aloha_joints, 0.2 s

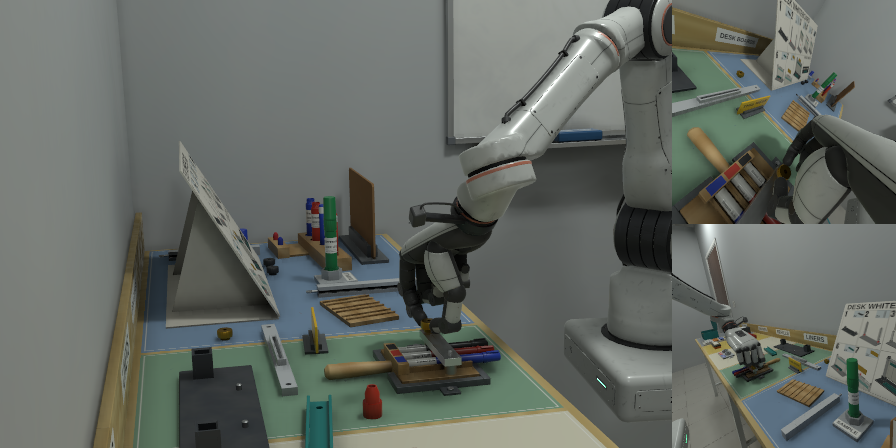R joints -41 7 113 -63 90 97, 477 185 41, 1 1 -100, 37 -93 0, 12, tips 25 42 154, 25 88 156, 9 63 98, -14 59 88, -31 58 80. Torso joints 340. Base. Camera 683 1458 483, -5 -98 -21, -100 6 -3
[-0.714, 0.125, 1.978, -1.095, 1.580, 1.687, 0.09, 0.025, 0.042, 0.154, 0.025, 0.088, 0.156, 0.009, 0.063, 0.098, -0.014, 0.059, 0.088, -0.031, 0.058, 0.080, 0.340, 0.000, 0.000, 0.000]

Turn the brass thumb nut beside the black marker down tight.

[-0.713, 0.126, 1.976, -1.094, 1.581, 1.685, 0.11, 0.019, 0.040, 0.154, 0.030, 0.089, 0.156, 0.009, 0.063, 0.098, -0.014, 0.059, 0.089, -0.031, 0.058, 0.080, 0.340, 0.000, 0.000, 0.000]
